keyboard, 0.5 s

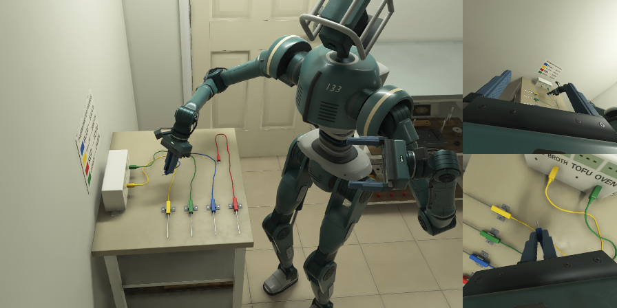R -197 1066 1223, -30 91 -28, -70 -1 72, 12. L 307 683 820, -99 7 12, 9 -34 94, 110. Base. Camera 1144, 2 63 78, 100 -3 0

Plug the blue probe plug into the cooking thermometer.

R> a54 f9 s66 e21 x12
